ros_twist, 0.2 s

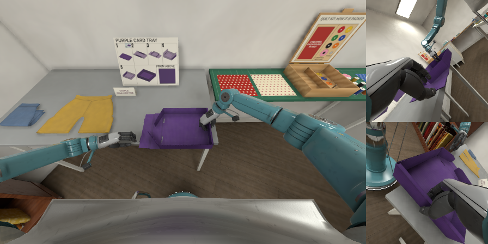R 490 -142 19, 3 -20 -98, -16 97 -21, 6, tips 15 36 124, 21 57 125, 4 56 124. L 390 257 44, 24 -57 -79, -31 73 -62, 26, tips 15 -26 124, 21 -67 125, 4 -68 125. Base. Head 0 55. Camera 124 0 600, 57 0 -82, 0 -100 0

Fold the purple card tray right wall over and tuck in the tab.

right_twist: {linear: {x: -0.003, y: 0.001, z: -0.001}, angular: {x: 0.01, y: 0.00, z: 0.07}}
right_gripper: {position: 0.000}
right_thumb: {thumb_x: 0.000, thumb_y: 0.020, thumb_z: -0.007}
right_index: {index_x: -0.003, index_y: -0.012, index_z: -0.006}
right_middle: {middle_x: 0.000, middle_y: 0.000, middle_z: 0.000}
left_twist: {linear: {x: 0.000, y: 0.000, z: 0.000}, angular: {x: 0.00, y: 0.00, z: 0.00}}
left_gripper: {position: 0.026}
left_thumb: {thumb_x: 0.000, thumb_y: 0.000, thumb_z: 0.000}
left_index: {index_x: 0.000, index_y: 0.000, index_z: 0.000}
left_middle: {middle_x: 0.000, middle_y: 0.000, middle_z: 0.000}
cmd_vel: {linear: {x: 0.000, y: 0.000}, angular: {z: 0.00}}
head: {pan: 0.00, tilt: 0.00}
